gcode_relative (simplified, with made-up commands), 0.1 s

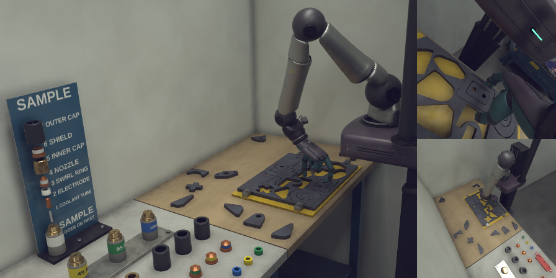R 241 109 55, 0 1 -100, -100 -3 0, 71, tips 15 5 124, 23 93 125, 6 91 126, -10 42 59, -22 41 54. Base. Camera -361 1495 723, 58 -75 -33, -80 -59 -6

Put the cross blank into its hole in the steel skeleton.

G91 G1 X20.7 Y11.3 Z0.3 A0.0 B0.0 C-5.8 S75.9
M100 (little) 0.4 -0.9 1.3
